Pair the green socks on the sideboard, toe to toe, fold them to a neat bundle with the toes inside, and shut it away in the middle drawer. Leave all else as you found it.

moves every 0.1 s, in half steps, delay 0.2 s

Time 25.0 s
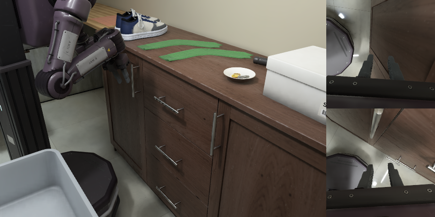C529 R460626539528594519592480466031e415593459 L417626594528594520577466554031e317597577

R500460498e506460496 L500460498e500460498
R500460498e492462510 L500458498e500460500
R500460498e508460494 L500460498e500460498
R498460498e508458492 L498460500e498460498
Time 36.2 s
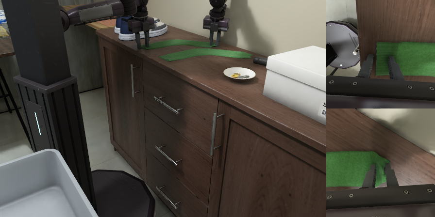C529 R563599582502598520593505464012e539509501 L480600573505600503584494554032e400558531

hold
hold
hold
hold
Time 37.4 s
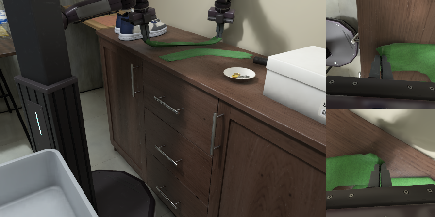C529 R568587576502598520593505464002e547505493 L485588568513599509583484553003e397558534

R500490496 L500490496500500498500
L498498500
hold
hold
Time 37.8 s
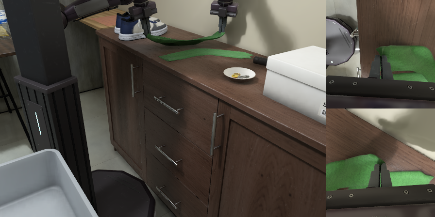C529 R569582574502598519593505463002e550502490 L486582566516598511583480553003e397557537

hold
R496496496
L496500498
hold
L496498500
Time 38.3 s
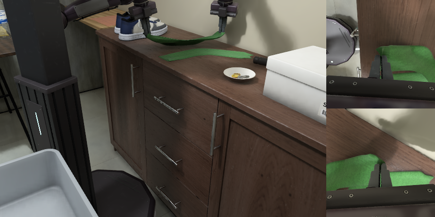C529 R569582574502598520593505464002e550502489 L486582565516598511583480553003e397557537

hold
hold
hold
R516498469 L516498471
R536498440 L536500442
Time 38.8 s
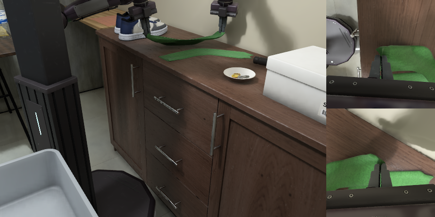C529 R569582574502598519593505464002e550502489 L486582565516598511583480553003e397557537

R544502429 L544502431
R542508432500502500500 L542508434
R534514442 L533516444
R525520453 L527522456
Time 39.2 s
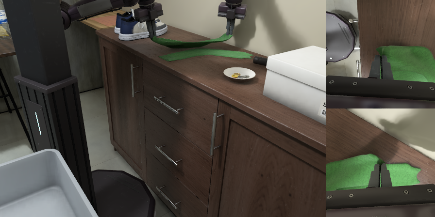C529 R577582562502598520593505463002e554503480 L494583554516598511583480553003e401556538

R522526461 L522526461
R520530463 L520530463
R522532461 L522532461
R522532461 L522532461
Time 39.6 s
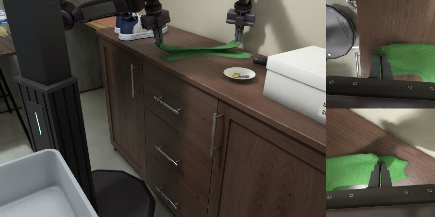C529 R584588552502598519593505463002e556504472 L500588544516598511583480553003e406556536

R522532461 L522532463
R520530463500500500512 L520530465500500498511
R515516477 L507518476
R509502490500500500539 L493504488498502500531
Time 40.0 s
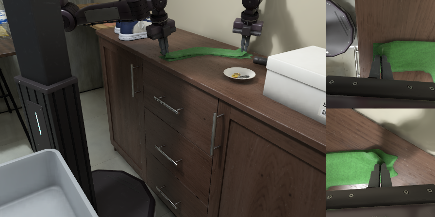C529 R590595543502598519593505463002e556506467 L506596536516598511583480553003e410556531

R502494500502500502500 L481500491496500506500
R498492504504500506500 L477500489491500511500
R500494502 L471500482491500513500
L465496478493500510500
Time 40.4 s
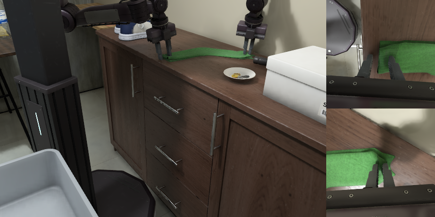C529 R592596542500598520593507463016e556507466 L505598532513599509583484553034e410556529

R496496500 L463476480502500498500
L463456484509500489506
R496496500 L459448508511500483500
L456450535511500483500
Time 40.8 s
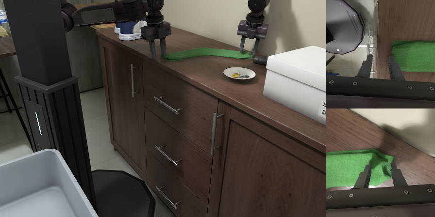C529 R592596542499598521592509463041e556507467 L498594528511599507584487553034e407557531

L456464561509498489500
L455478577504498492500
L455484583502498496500
L455486583502498496500
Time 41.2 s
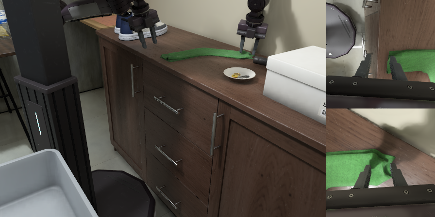C529 R592596542499598521592509463041e556507467 L490586535521597514581475553040e396555543

L455486585504498496500
L455486585504498496500
L457484586504498494500
L457484586
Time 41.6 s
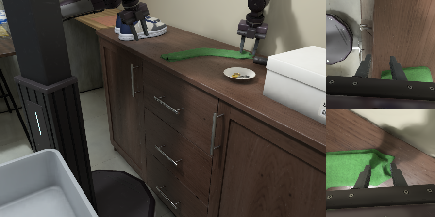C529 R592596542499598521592509463041e556507467 L479582557524596517580471553040e384556539

L455484585502498496500
L457486578502498496500
L473492546
hold
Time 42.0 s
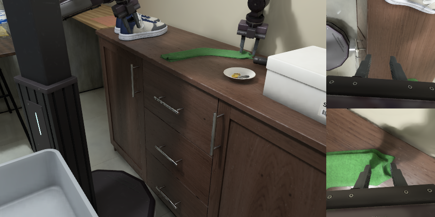C529 R592596542499598521592509463041e556507467 L469579576528594518578467553040e382558529

L498500500502500500500
hold
hold
R500510492500498500500
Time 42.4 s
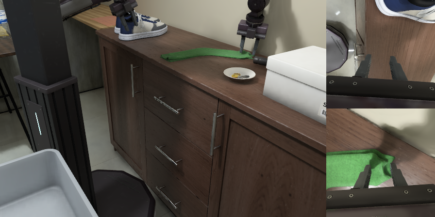C529 R592596542499598521592509463041e556507467 L467578580528594519578466553040e383558526

R503520488 L498498500
R500514492
R496502498500500500473
R486502501
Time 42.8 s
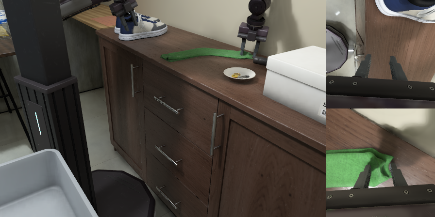C529 R593599541499598521593509464041e556507467 L467578580528594519578466553040e383558526

R476502507500500500460e500498502
R478502507
hold
hold
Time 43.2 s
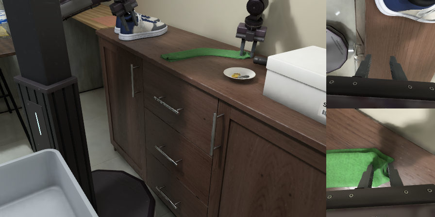C529 R591599542499598521593509464023e556507466 L468578579528594519578466553040e383558526

hold
hold
R494498498498500498500
R478478499496494494500
